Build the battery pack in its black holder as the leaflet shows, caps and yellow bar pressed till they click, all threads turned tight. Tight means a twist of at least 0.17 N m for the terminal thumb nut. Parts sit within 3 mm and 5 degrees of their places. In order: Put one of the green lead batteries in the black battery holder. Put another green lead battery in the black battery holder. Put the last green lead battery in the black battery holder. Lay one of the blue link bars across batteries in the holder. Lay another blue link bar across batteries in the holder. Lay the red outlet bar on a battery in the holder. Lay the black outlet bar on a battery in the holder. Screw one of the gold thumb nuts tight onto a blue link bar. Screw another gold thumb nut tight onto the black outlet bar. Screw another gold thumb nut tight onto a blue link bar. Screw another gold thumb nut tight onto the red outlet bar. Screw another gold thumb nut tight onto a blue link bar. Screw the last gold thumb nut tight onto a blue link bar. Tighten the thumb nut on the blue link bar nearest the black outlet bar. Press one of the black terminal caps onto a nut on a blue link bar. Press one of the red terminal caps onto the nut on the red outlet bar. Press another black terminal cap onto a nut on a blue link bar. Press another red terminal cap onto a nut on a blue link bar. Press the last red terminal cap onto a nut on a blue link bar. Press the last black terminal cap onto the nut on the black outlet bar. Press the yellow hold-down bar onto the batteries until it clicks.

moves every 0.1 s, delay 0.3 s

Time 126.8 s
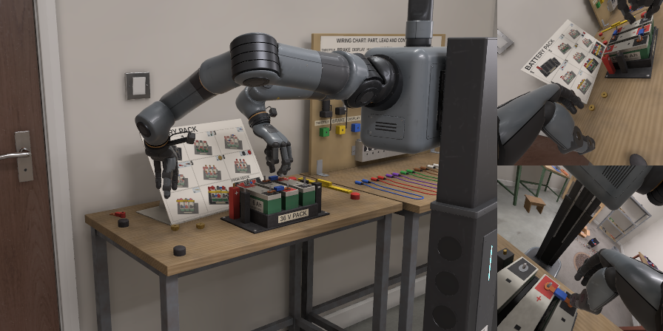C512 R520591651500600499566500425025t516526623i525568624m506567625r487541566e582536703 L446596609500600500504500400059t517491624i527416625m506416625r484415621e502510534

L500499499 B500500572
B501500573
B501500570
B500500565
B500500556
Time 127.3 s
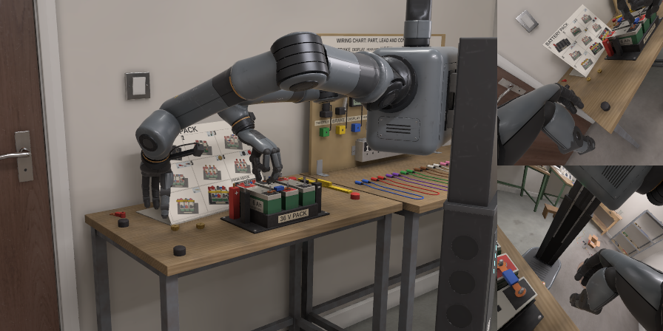C512 R510591624500600500583500444025t516526623i525568624m506567625r487541566e558536692 L450596565500600500529500404059t517491624i527416625m506416625r484415621e522509509

L501499501 B501500545
B501500532
L499500503 B500500519
R500500502 B502500505
L500499502 B511500499
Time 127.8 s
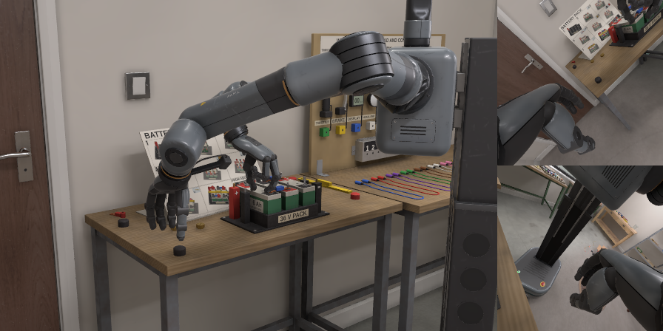C512 R508591601500600500593500463025t516526623i525568624m506567625r487541566e539536677 L461596531500600500549500413059t517491624i527416625m506416625r484415621e546509490

B524500499
B536500502
B546500504
B554500504
B558500504
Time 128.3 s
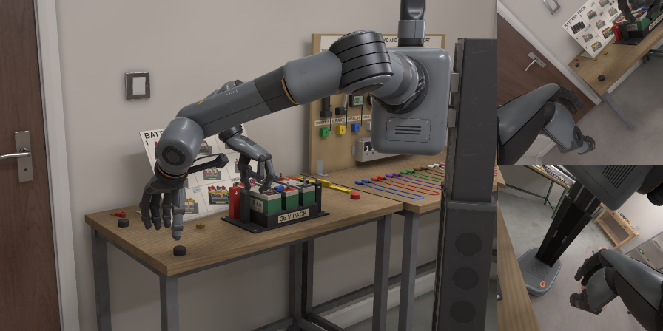C512 R502590602499600500593501464025t516526623i525568624m506567625r487541566e532536677 L456595531499600500550500413059t517491624i527416625m506416625r484415621e543509490

L500500501 B557501503
B554501502
B548500501
B537500500
R502499500 B525500501
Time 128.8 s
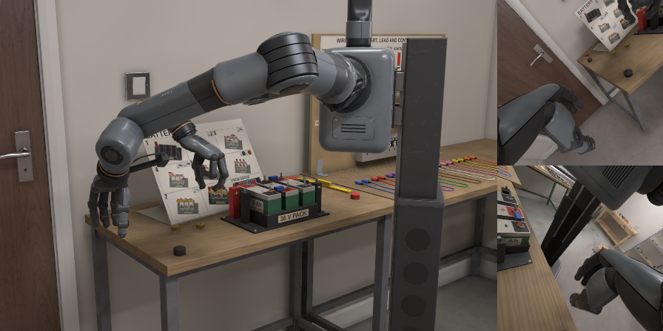C512 R471591609500600500594500465025t516526623i525568624m506567625r487541566e503536684 L426596538500600500551500414059t517491624i527416625m506416625r484415621e516510497

B512500501
B503500495
B499500483
B499500468
R498501503500501500500 L498500503 B500500455
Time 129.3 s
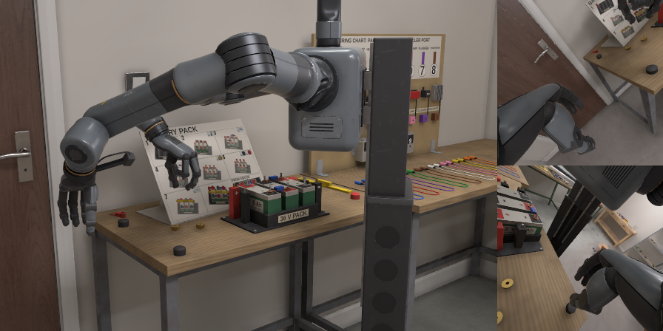C512 R457591613500600500594499465025t516526623i525568624m506567625r487541566e486536688 L412596541500600500551500414059t517491624i527416625m506416625r484415621e499510501

L497501504 B500500445
B500500438
R502499501 L501499501 B500500432
B499500428
B499500425
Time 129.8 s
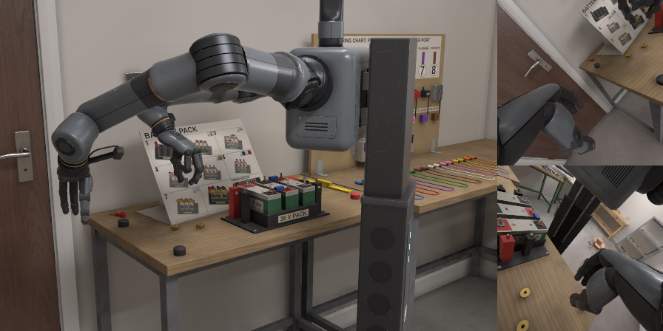C512 R458591628500600500587500451025t516526623i525568624m506567625r487541566e496536697 L403596564500600500538500407059t517491624i527416625m506416625r484415621e486510510

B500500424
B500500426
B500500430
B500500436
B500500445
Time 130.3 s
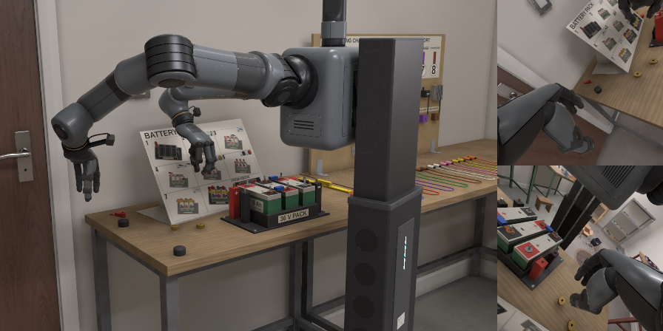C512 R467591657500600500570500429025t516526623i525568624m506567625r487541566e521536712 L396596611500600500511500401059t517491624i527416625m506416625r484415621e460510535

B500500456
L500500498 B500500467
R499500498 B499500478
hold
L500499498
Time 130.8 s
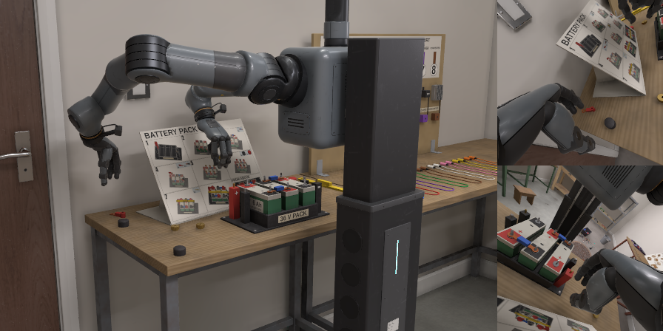C512 R478591677500600500553500415025t516526623i525568624m506567625r487541566e544536720 L399596647500600500489500401059t517491624i527416625m506416625r484415621e445510560

hold
hold
hold
hold
hold
